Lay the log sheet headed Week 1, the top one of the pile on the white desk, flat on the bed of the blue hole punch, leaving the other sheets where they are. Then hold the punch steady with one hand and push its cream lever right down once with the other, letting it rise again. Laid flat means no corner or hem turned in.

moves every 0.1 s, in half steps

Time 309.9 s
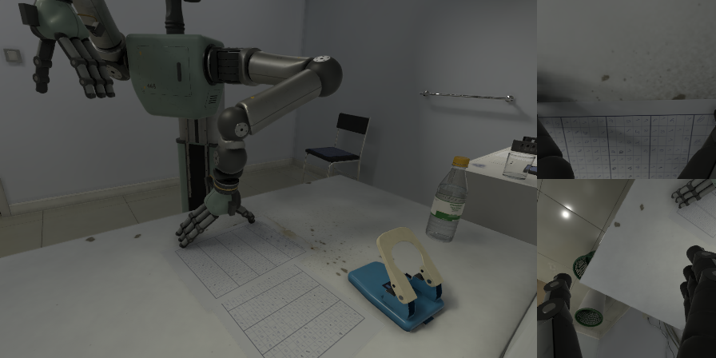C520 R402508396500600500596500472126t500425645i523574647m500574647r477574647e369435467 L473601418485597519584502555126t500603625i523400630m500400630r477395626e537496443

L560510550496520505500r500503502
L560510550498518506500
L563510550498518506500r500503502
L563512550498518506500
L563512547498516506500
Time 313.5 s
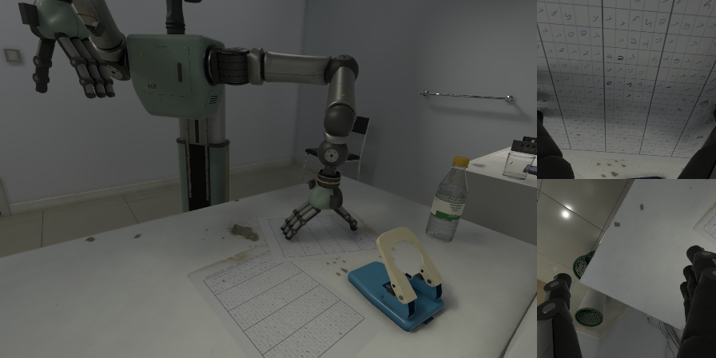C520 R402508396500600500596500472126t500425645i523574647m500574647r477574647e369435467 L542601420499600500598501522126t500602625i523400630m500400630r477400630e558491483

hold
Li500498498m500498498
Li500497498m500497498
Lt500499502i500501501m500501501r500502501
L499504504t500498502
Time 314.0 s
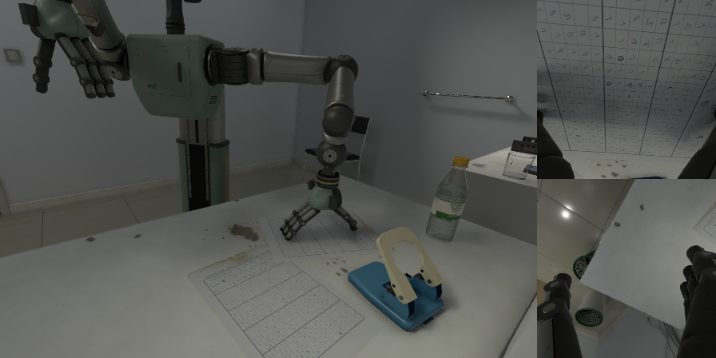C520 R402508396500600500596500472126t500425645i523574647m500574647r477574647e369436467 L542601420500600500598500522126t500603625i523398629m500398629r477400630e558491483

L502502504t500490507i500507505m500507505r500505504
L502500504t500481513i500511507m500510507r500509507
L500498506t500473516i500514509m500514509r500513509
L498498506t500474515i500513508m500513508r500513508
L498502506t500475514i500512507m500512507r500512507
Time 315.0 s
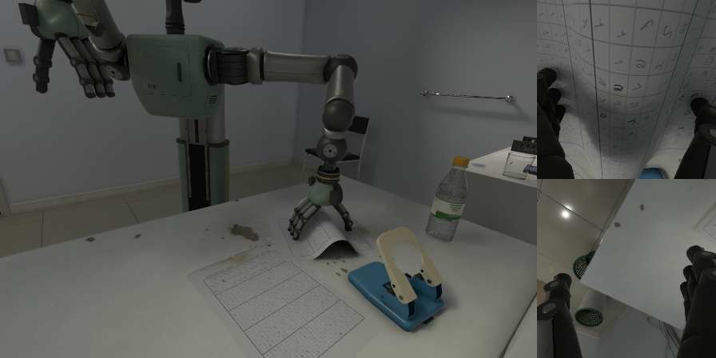C520 R402508396500600500596500472126t500425645i523574647m500574647r477574647e370436467 L543598420501600500598499522126t500584638i523419641m500419641r477420642e558491484

L499516504t500500501i500497499m500497499r500496499
L511514499499500504500t500502500i500497499m500497499r500496499
L525512496496500505500t500502500i500497499m500497499r500497499
L534508492
L535506491496502505500
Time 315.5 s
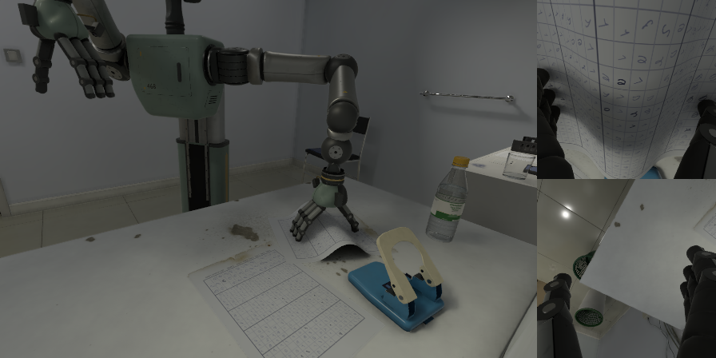C520 R402508396500600500596500472126t500425645i523574647m500574647r477574647e370436467 L546598418501600498598500522126t500591635i523413639m500414639r477414639e558491484

L532504488495502503500t500497502
L527502484t500497502
L523502480497500503500
L520502475495500503500
L517502472
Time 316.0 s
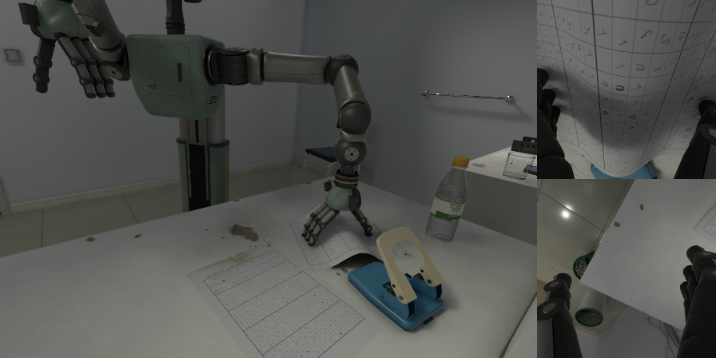C520 R402508396500600500596500472126t500425645i523574647m500574647r477574647e369436467 L554598413501600495598500522126t500591635i523413638m500414639r477414640e558491482

L512502471495500503500
L511502470495502503500
L511502470495502503500
L511502470495500503500
L511502470495500503500
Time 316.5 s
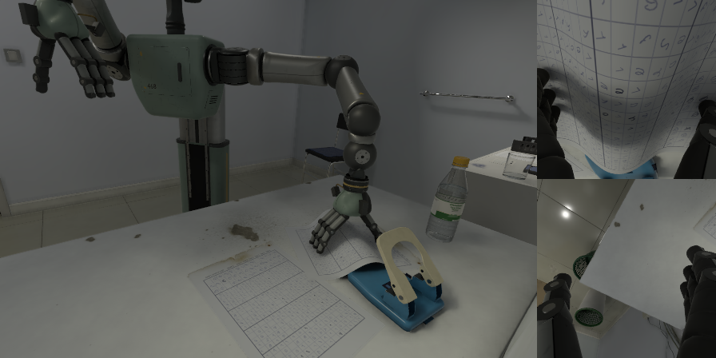C520 R402508396500600500596500472126t500425645i523574647m500574647r477574647e369436467 L557598404501600492598501522126t500591635i523413639m500414639r477414640e557492477

L511502472496502502500
L510502477496502502500t500498501
L506504487t500499500i500499499m500498499r500498498
L501508496t500499501
L499512502t500502498i500495496m500494495r500493495
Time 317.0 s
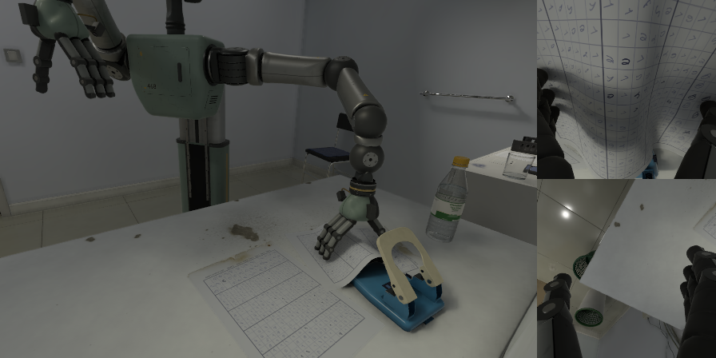C520 R402508396500600500596500472126t500425645i523574647m500574647r477574647e369436467 L560598399501599489598501521126t500593634i523412638m500413639r477413638e555493473

L499514504t500499500i500497498m500496497r500496497
L499516504t500502498i500494496m500494496r500493496
L500516503500500506500t500505495i500491494m500491495r500492495
Lt500508492i500488492m500489493r500489493
Lt500507493i500488492
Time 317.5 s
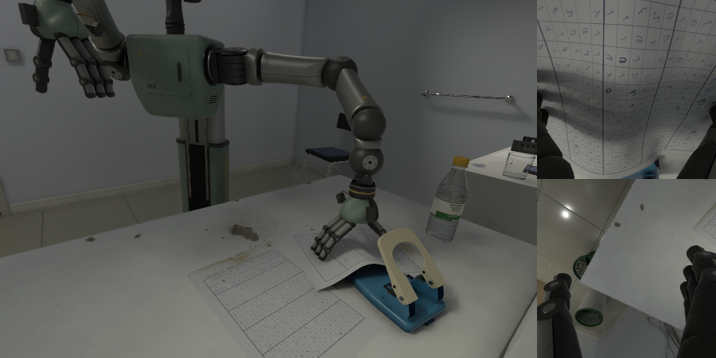C520 R402508396500600500596500472126t500425645i523574647m500574647r477574647e370436467 L559600398501599490598502521126t500601626i523401631m500402632r477402632e555493472

Lt500505495i500491492
Li500499500
Li500503502
Li500503502
Li500503502
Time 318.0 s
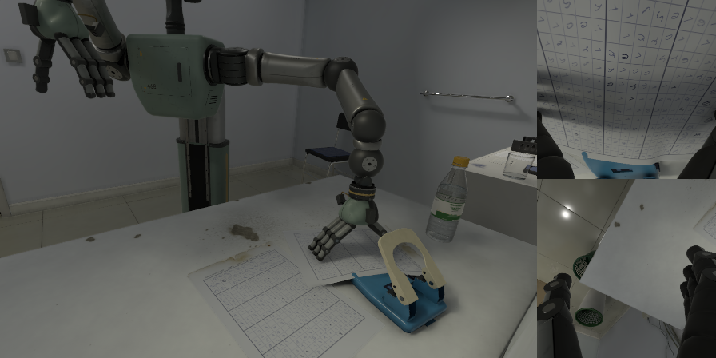C520 R402508396500600500596500472126t500425645i523574647m500574647r477574647e369436467 L560601398501599490598501521126t500603624i523397628m500399629r477399629e555493472

L505498507499502504500t500503497
L520486510499504504500
L538480512499506504500
L551488515499506502500t500502497
L543504514499506502500t500501498
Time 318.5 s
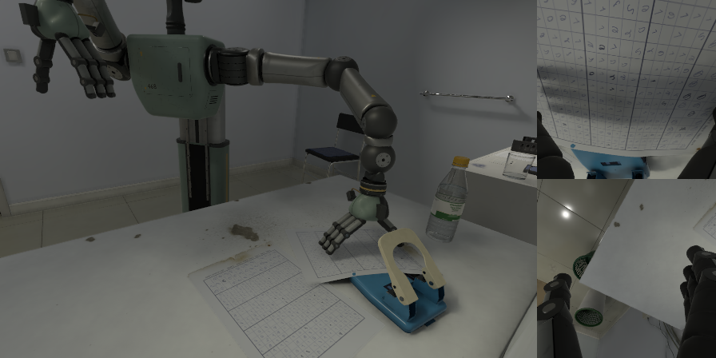C520 R402508396500600500596500472126t500425645i523574647m500574647r477574647e369435467 L567599400499599489598503518126t500601626i523399629m500399629r477398629e556493474

L522514509t500501499
L505514504t500499502i500503502m500503502r500503502
L492504503t500498503i500502502m500502502r500502502
L488496505t500490508i500505504m500505504r500505504
L486492507t500480513i500510507m500510507r500510507
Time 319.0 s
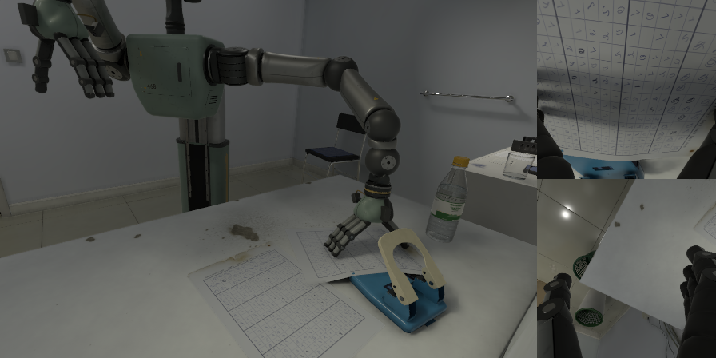C520 R402508396500600500596500472126t500425645i523574647m500574647r477574647e369436467 L569600401500599489599502516126t500602626i523401631m500401631r477401631e556493474

L486492507t500472516i500514509m500514509r500514509
Lt500473515i500513508m500513508r500513508
L492502503500500503500t500475512i500511506m500511505r500511505
R499500502 Lt500476512i500514506m500512505r500512505
Lt500485508i500509504m500507502r500507502
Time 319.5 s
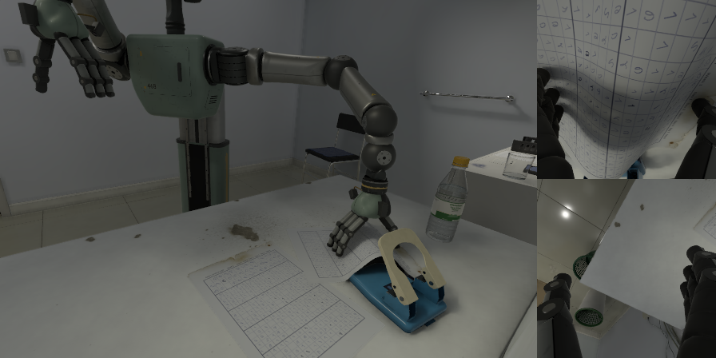C520 R401508396500600500596500472126t500425645i523574647m500574647r477574647e369436467 L568598402501599489599500516126t500583638i523415640m500419642r477419642e556492475

L496510502t500493505i500504502m500500499r500500499
Lt500495504i500504502m500499500r500498500
Lt500494505i500506504m500501502r500500502
Lt500495504i500505503m500501502r500501502
Lt500495503
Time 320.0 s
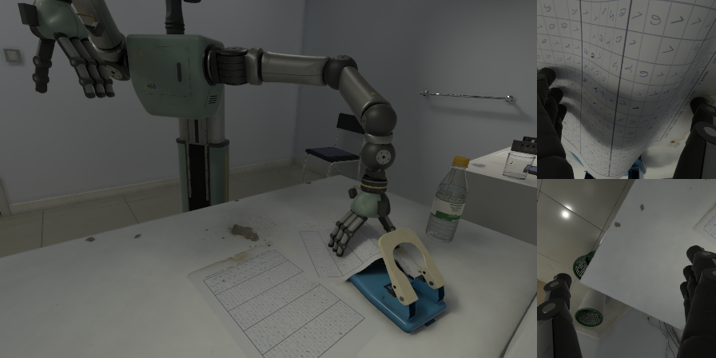C520 R401508396500600500596500472126t500425645i523574647m500574647r477574647e370436467 L567597402501599489599500516126t500584640i523418642m500421643r477421643e556492475

Lt500496502i500502501
Lt500496502m500499500r500499500
L499514502t500497501
L503514497r500499499
L506514490t500498501i500501501
L508512485t500497502r500499499
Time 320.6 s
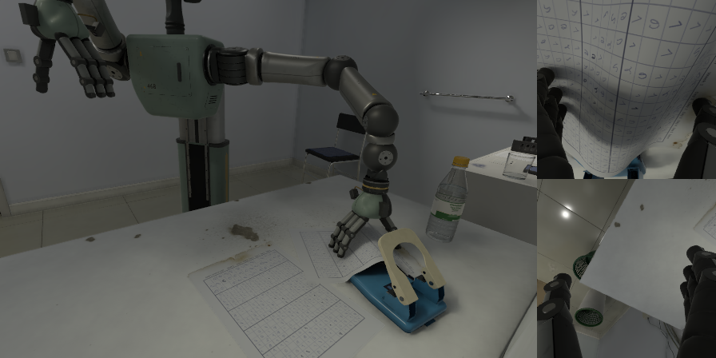C520 R402508396500600500596500472126t500425645i523574647m500574647r477574647e370436467 L568598401501599490599501517126t500586638i523417641m500419643r477421643e556493474

L506512484
L506510484t500496503
L506510487m500501500r500499500
L504514493t500498501i500499500m500496498r500495498
L503516497t500497502i500501500m500498498r500497498
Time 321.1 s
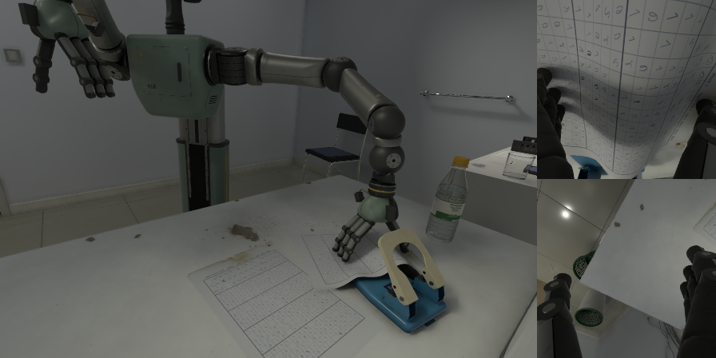C520 R402508396500600500596500472126t500425645i523574647m500574647r477574647e370436467 L570598397500599490599501517126t500589637i523414640m500418642r477418642e554494470

L502518501t500501499i500497497m500494495r500493495
L502518501t500497502i500501500m500498498r500497498
L503520503t500500499i500498498m500494496r500495496
L502520504t500502498i500495496m500493495r500493495
Lt500506494i500491494m500490493r500490493
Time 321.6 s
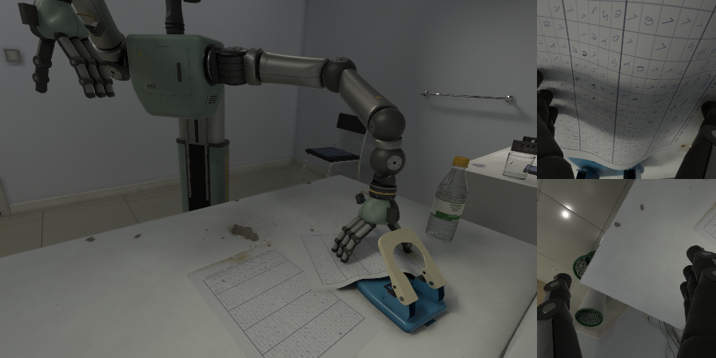C520 R401508396500600500596500472126t500425645i523574647m500574647r477574647e370436467 L571599396501599489599501516126t500595632i523408635m500411637r477411637e554494469

L499516504t500509492i500488492m500486491r500488492
Lt500509491i500489491m500488492r500490493
Lt500506493i500491492m500493496
Li500492493r500496497
Lt500504495
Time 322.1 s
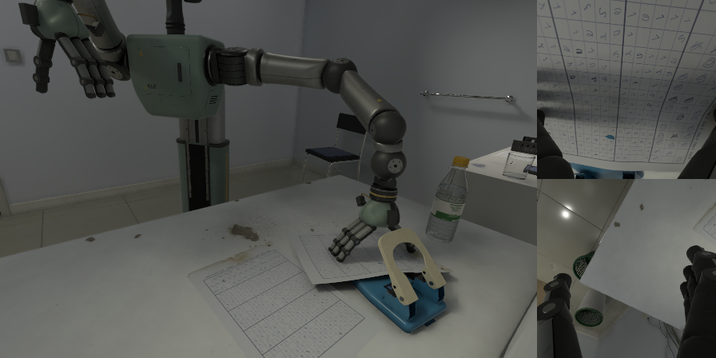C520 R402508396500600500596500472126t500425645i523574647m500574647r477574647e369436467 L571601396500599489599502516126t500602625i523398629m500397628r477401631e554494469

Lr500497498
Li500501500m500501500
Lt500505495i500502502m500501500
Li500502501
hold
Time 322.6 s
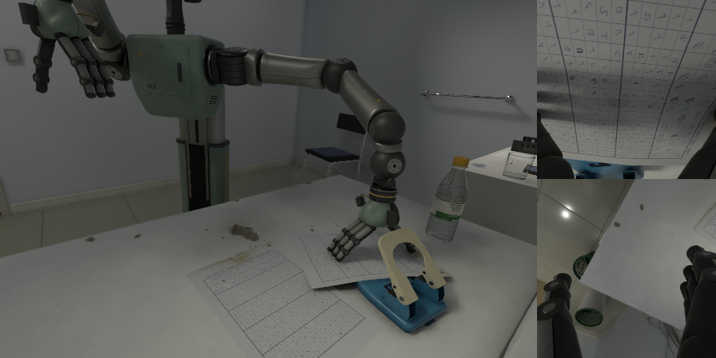C520 R402508396500600500596500472126t500425645i523574647m500574647r477574647e369436467 L571601396501599489599501516126t500602625i523397628m500399629r477398628e554494469

hold
hold
Lt500504496
L499502504500500503500i500498499
L503484505500504503500
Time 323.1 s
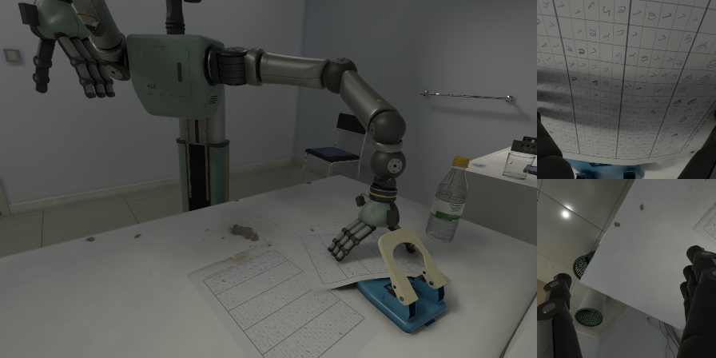C520 R402508396500600500596500472126t500425645i523574647m500574647r477574647e369436467 L571601396500599489599502516126t500603625i523398629m500399629r477398628e554494469

L509464508502510501500
L522464511501526498500t500502497
L535478518502542494500t500501499i500501500
L545488518502550491500t500501499
L545492518502550491500
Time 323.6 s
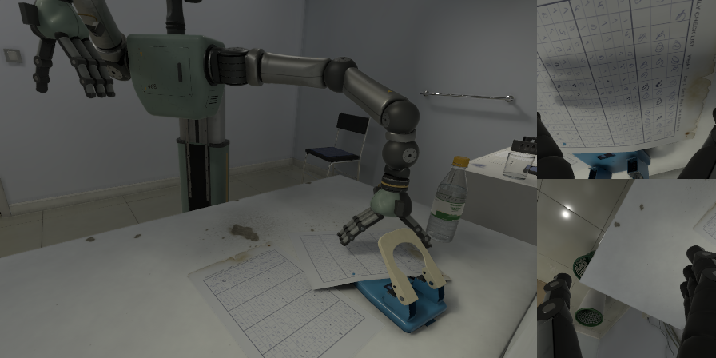C520 R402508396500600500596500472126t500425645i523574647m500574647r477574647e369435467 L579595399500600492599499487126t500602625i523398629m500399629r477398628e554493470

L545494518504550493500
L547496520505550491500
L545496518504550490500
L542496519504548490500
L531508514502536494500
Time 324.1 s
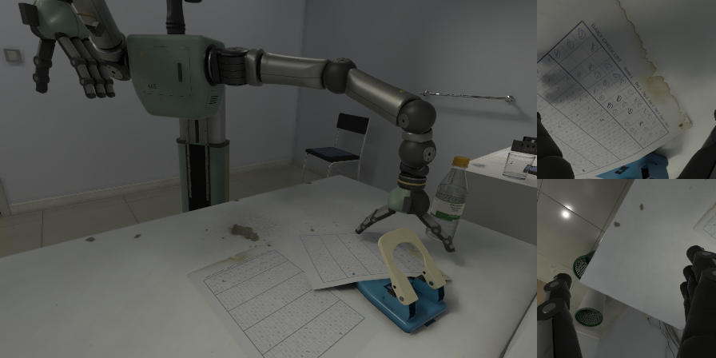C520 R402508396500600500596500472126t500425645i523574647m500574647r477574647e369435467 L592594404504600495583494444126t500603625i523400630m500399629r477398628e553494468

L516524509501520496500
L507526504500508497500
L500520503
L490510505500494500500
L481506507498484499500
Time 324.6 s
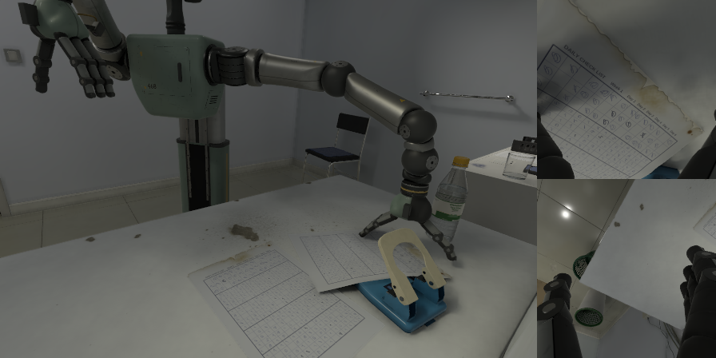C520 R402508396500600500596500472126t500425645i523574647m500574647r477574647e369435467 L593599405504600497578495437126t500603625i523399629m500399629r477398628e552497465

L476504506497480497500i500499499
L473504506497478497500i500499499m500498499
L473504506497478497500
L475502504497480497500i500499499m500499499
L475500504497480497500m500501500
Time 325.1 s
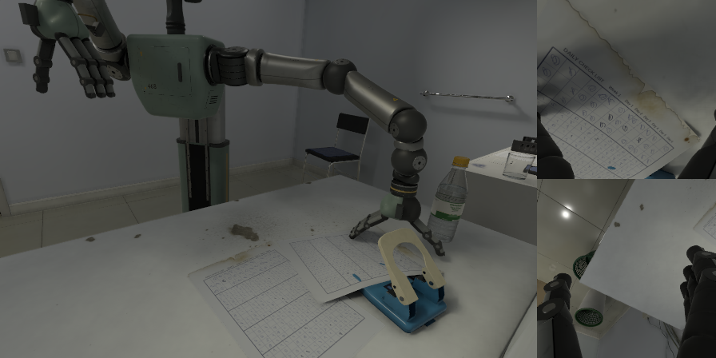C520 R402508396500600500596500472126t500425645i523574647m500574647r477574647e369436467 L587599407504600498588495452126t500603625i523397628m500397628r477398628e554495469

L473500503498478496500
L472500505498478496500
L472502505497478497500
L475502504497480497500
L477502501500482497500
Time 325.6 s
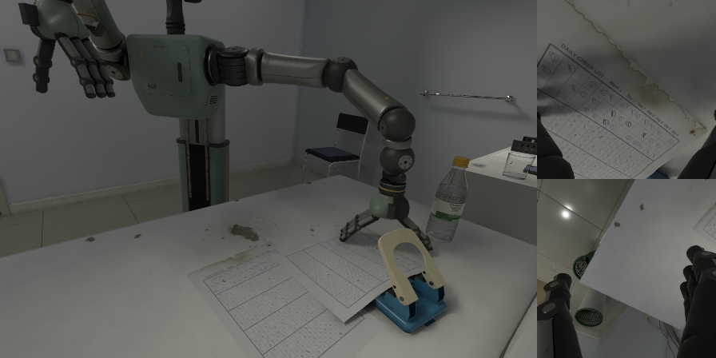C520 R402508396500600500596500472126t500425645i523574647m500574647r477574647e369436467 L581599407505600498595495469126t500603625i523398629m500399629r477398628e555494472

L486502501500488497500
L492500501m500498499
hold
hold
Lm500501500
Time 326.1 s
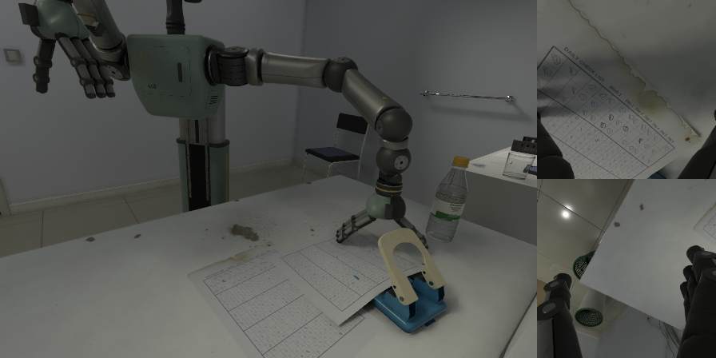C520 R402508396500600500596500472126t500425645i523574647m500574647r477574647e369436467 L579599407505600499596495474126t500603625i523398628m500396628r477398628e555493472

hold
Lm500501500
hold
hold
Lm500499499
hold
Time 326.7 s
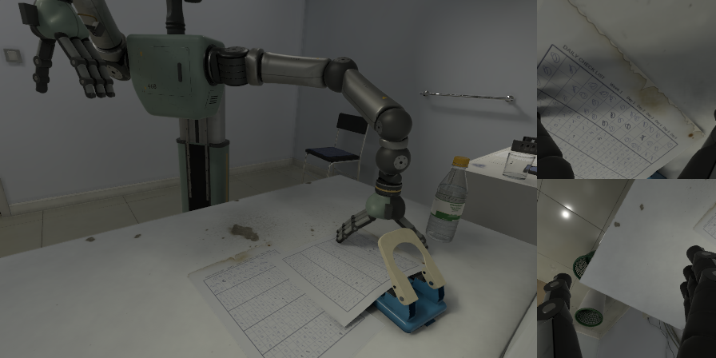C520 R402508396500600500596500472126t500425645i523574647m500574647r477574647e369436467 L579599407505600499596495474126t500603625i523398629m500398629r477398628e555493472

L494500500498496496500
L486500498498488496500m500499499
L477502499497484497500
L473502497498482499500
L476502497500482497500
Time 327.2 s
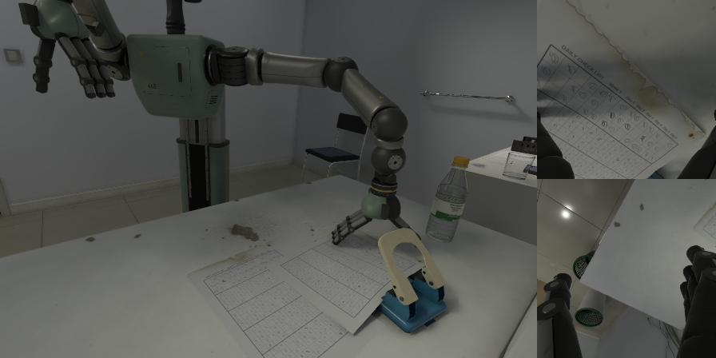C520 R402508396500600500596500472126t500425645i523574647m500574647r477574647e369436467 L575600407505600499598495483126t500603625i523398628m500398629r477398628e555493472

L474502496500482497500m500498499
L473500497498482496500
L473500497498480496500
L474500499500480497500m500501501
L477502499500482497500m500502501
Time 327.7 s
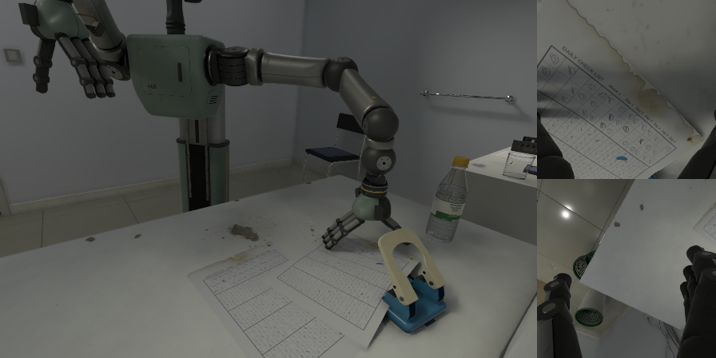C520 R402508396500600500596500472126t500425645i523574647m500574647r477574647e369436467 L569600406505600500600495499126t500603625i523397628m500396628r477398628e555493471

L480502498500488497500
hold
hold
hold
hold
L506500500498502496500
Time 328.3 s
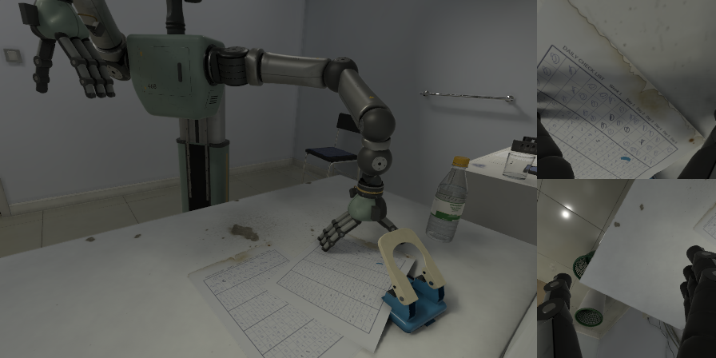C520 R402508396500600500596500472126t500425645i523574647m500574647r477574647e369436467 L567600405505600500600495504126t500603625i523397628m500398628r477398628e554494471

L513500498498506496500i500499500
L518500497500510494500i500500501
L520500496501510496500i500501501
L521500497500510497500i500503501
L518500497498510496500i500503501m500501501
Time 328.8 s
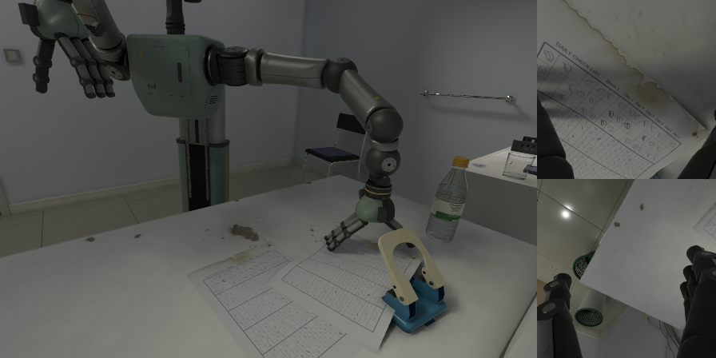C520 R402508396500600500596500472126t500425645i523574647m500574647r477574647e369436467 L572600404505600500600495495126t500603625i523396628m500397628r477397628e554494469

L518500497498512496500i500502500
L518502497498512496500i500502500
L520502496498510496500i500502499m500501501
L520500496500510494500i500503499
L521500494500512494500i500502498
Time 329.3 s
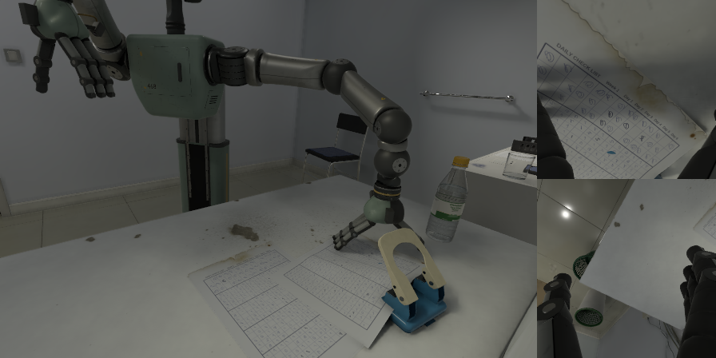C520 R402508396500600500596500472126t500425645i523574647m500574647r477574647e369436467 L576600402505600499599495485126t500603625i523396628m500397628r477397628e553495467

L519502493498512496500i500500496m500502501
L519502493498510496500i500498493
L519500493498510496500i500497492
L519500493498510496500i500495490
L519500493498510496500i500494488
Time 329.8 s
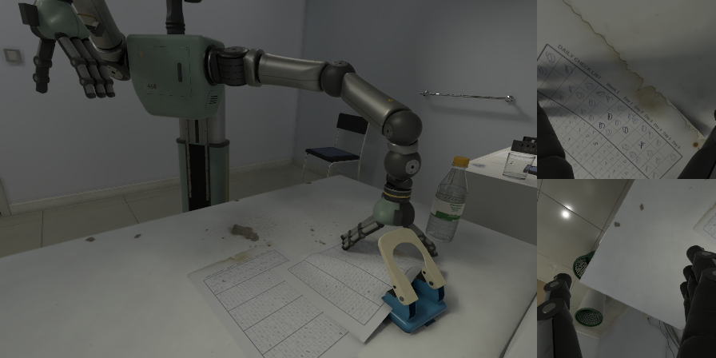C520 R402508396500600500596500472126t500425645i523574647m500574647r477574647e369436467 L581600400504600499597495475126t500603625i523394626m500398629r477397628e551497464

L519500493498512496500i500498496
L518500495500510494500i500503502
L511500496500506494500i500505503
L506500500498502496500
L502502501i500502500
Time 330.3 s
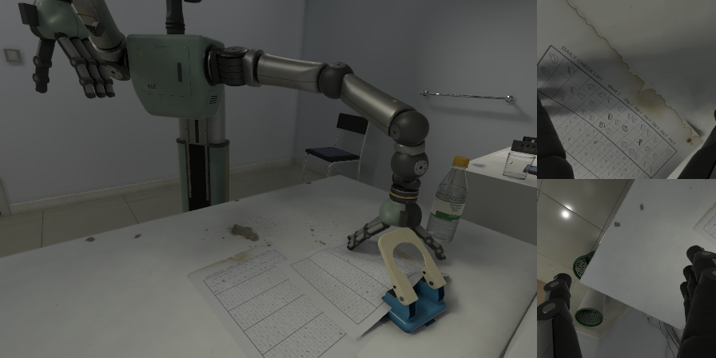C520 R402508396500600500596500472126t500425645i523574647m500574647r477574647e369435467 L584600398504600498595495469126t500603625i523396628m500399629r477397628e550498461

Li500501499m500499499
Li500502499
Li500502498
Li500502498
L496502505498498496500i500501496
L485502511498492496500i500499494m500498498
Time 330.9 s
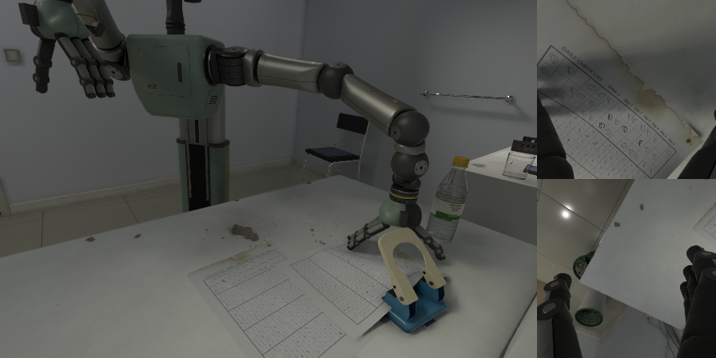C520 R402508396500600500596500472126t500425645i523574647m500574647r477574647e369436467 L584600399504600499595496470126t500603625i523397628m500399629r477397628e550498461

L475502516498486496500i500497492
L471502517498486496500i500495490
L471500517498486496500i500494488
L469500518498486496500i500496492
L469502518500486494500i500502501m500497498
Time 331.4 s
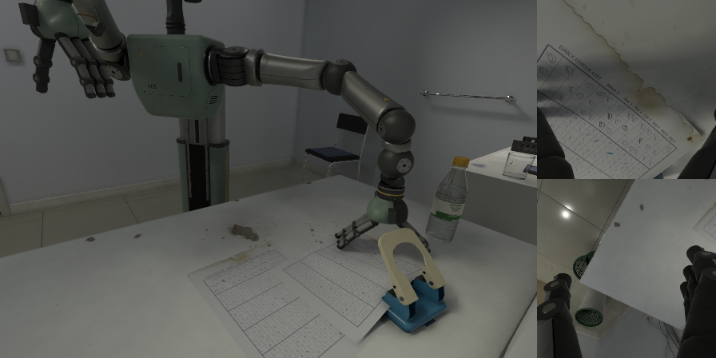C520 R402508396500600500596500472126t500425645i523574647m500574647r477574647e369436467 L577600402505600499598495481126t500603625i523393624m500399629r477397628e553495468

L469502518500484497500i500504504
L471502517500484497500i500504502
L473500516500486497500m500501500
L477500514500490497500i500502500m500502501
Li500501498
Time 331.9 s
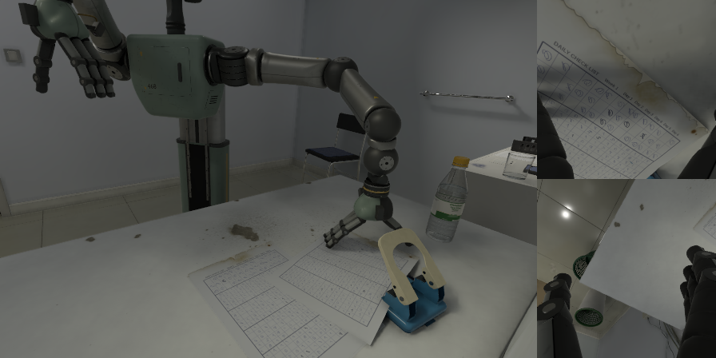C520 R402508396500600500596500472126t500425645i523574647m500574647r477574647e369436467 L570600406505600500600495494126t500603625i523397629m500398629r477397628e555493472

Li500500497
Li500499496
Li500499495
Li500498493
Li500496491
Li500494489m500498498
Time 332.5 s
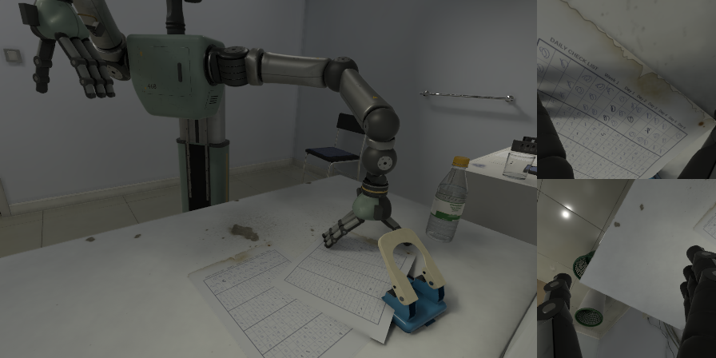C520 R402508396500600500596500472126t500425645i523574647m500574647r477574647e369436467 L570600406505600500600495494126t500603625i523397628m500399629r477397628e555493472

Li500493488
Li500497494
Li500503501m500498498
L502500501500500494500i500504503m500497498
L507500501500504494500i500503502
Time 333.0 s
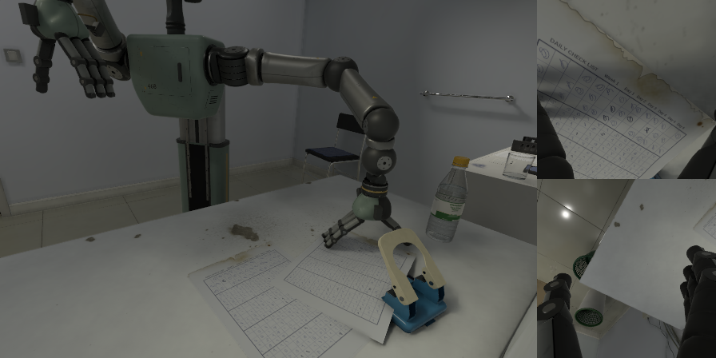C520 R402508396500600500596500472126t500425645i523574647m500574647r477574647e369436467 L570600406505600500600495494126t500603625i523396628m500398628r477397628e555493472

L513502501498508496500
L516502500500510497500i500502500m500501500
L518502500500510497500i500502499m500502501
L517502499498510496500i500502499m500502501
L517502499500510494500i500502498
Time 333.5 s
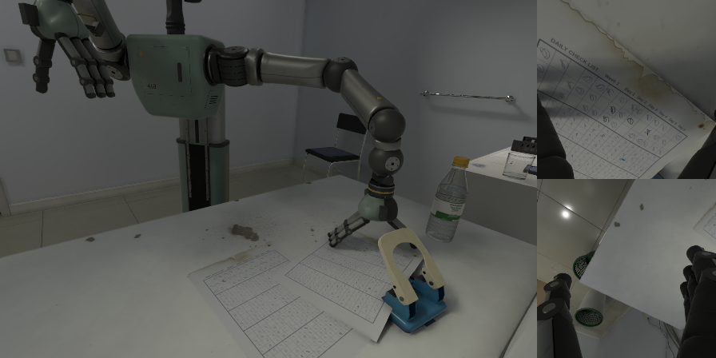C520 R402508396500600500596500472126t500425645i523574647m500574647r477574647e369436467 L574600405504600499599496485126t500603625i523396628m500398628r477397628e554494471

L516502500500510494500i500502497
L516504500498510496500i500500495
L518504500497508495500i500498493
L518504500498508493500i500497492
L518502500500510494500i500495490
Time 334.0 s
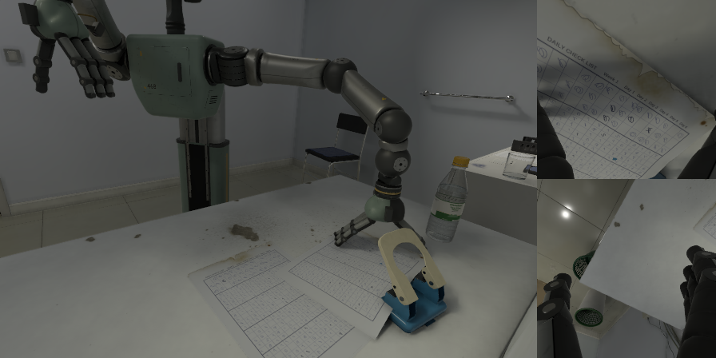C520 R402508396500600500596500472126t500425645i523574647m500574647r477574647e369436467 L578600405504600499597495477126t500603625i523395627m500397628r477397628e554494469

L514504502500508494500i500494489r500501501
Li500498495
L505502504i500503502
Li500505504m500501501r500502502
Li500503502
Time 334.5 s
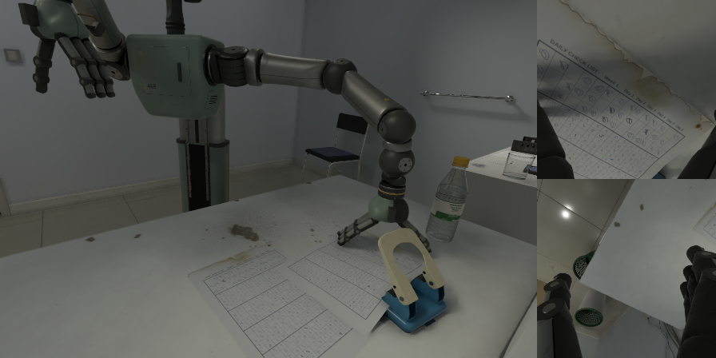C520 R402508396500600500596500472126t500425645i523574647m500574647r477574647e369436467 L579600404504600499596496474126t500603625i523395627m500397628r477397628e554495469

Li500503501r500503502
Li500503501
Li500503500
Li500503500
Li500503499m500501501
L504504501498502493500i500502498
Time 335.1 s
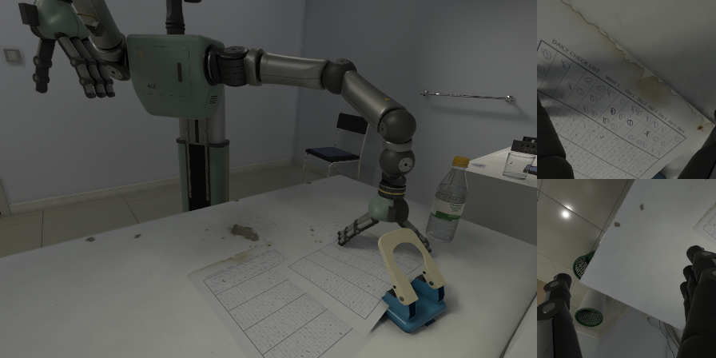C520 R402508396500600500596500472126t500425645i523574647m500574647r477574647e369436467 L579600405504600499596496474126t500603625i523396628m500397628r477398629e553495468

L510504498498506493500i500500496
L517504496498510493500i500498494m500502501
L518504495498512493500i500497492
L519504493498512493500i500495490
L519504493498510493500i500494488
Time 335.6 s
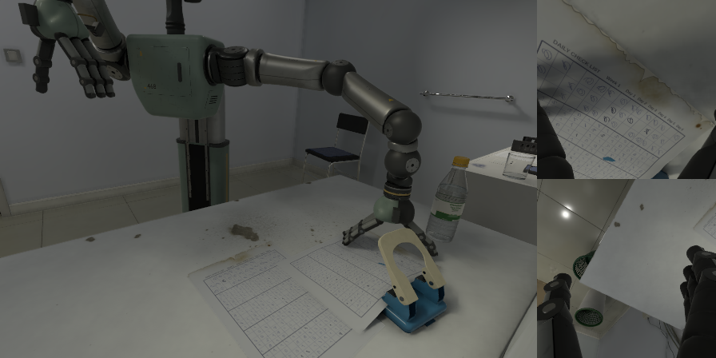C520 R402508396500600500596500472126t500425645i523574647m500574647r477574647e369436467 L583600403504600498594496466126t500603625i523395626m500398629r477398629e552496466

L515504492500510494500i500498496
L509504489500510494500i500503502r500501501
L505504486498510493500i500505504
L503502484498510493500i500503502
L503502481498508493500i500502501m500501500
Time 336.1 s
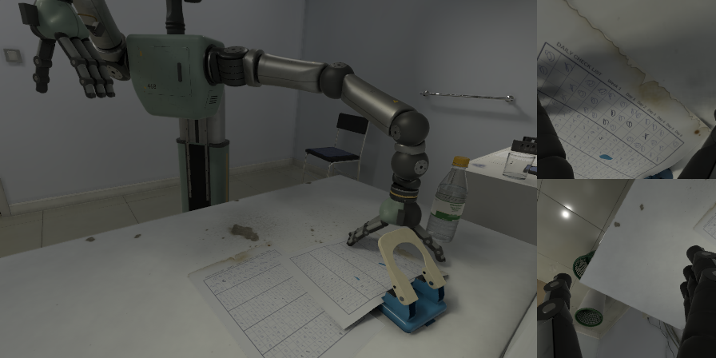C520 R402508396500600500596500472126t500425645i523574647m500574647r477574647e369436467 L585600400503600498590496457126t500603625i523396628m500398629r477398629e550498461

L504504480i500502500
L506504484497502495500i500502499
Li500502498m500499499
L504504495i500502498
L503504497i500501497r500500499
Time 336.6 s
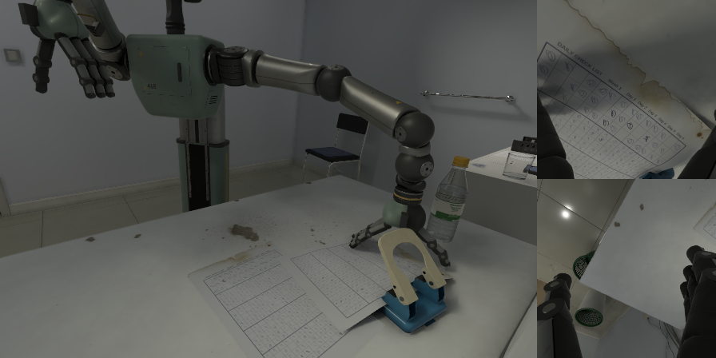C520 R402508396500600500596500472126t500425645i523574647m500574647r477574647e369436467 L585600397503600498589497454126t500603625i523396628m500399629r477398629e547500457

Li500499495m500499499
L501496498i500498493m500499499
L501478498495498493500i500496491
L497454500495492496500i500497494m500498499r500498498
L489434504492480501500i500500499m500499499
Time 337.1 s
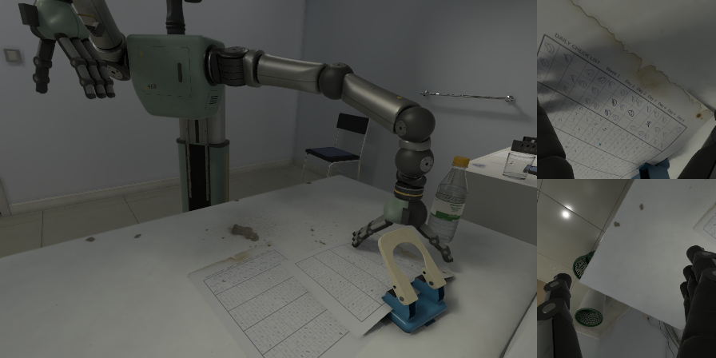C520 R402508395500600500596500472126t500425645i523574647m500574647r477574647e369436467 L585596396505600497590494457126t500603625i523395627m500398629r477401631e549497461

L481430507489466504500t500497503i500505503m500504503r500503502
L475432510486452509500t500494506i500508505m500509505r500507504
L469438508484444512500t500491509i500510505m500511507r500511507
L469442505482442514500t500489509i500510504m500511507r500512507
Re510504498 L468444506482442514500t500487510i500506503m500511508r500511508e517490560
